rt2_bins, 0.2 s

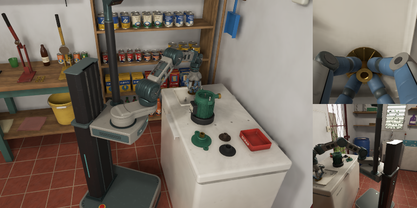R 368 581 32, -1 1 -100, 29 96 0, 19, tips 0 -20 157, 19 0 158, 0 18 157, -19 0 157. Base. Camera 589 -1018 927, -25 80 -54, 95 31 1

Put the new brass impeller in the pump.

0 128 127 137 128 128 128 250 128 132 126 122 128 123 128 122 124 134 128 123 128 128 128
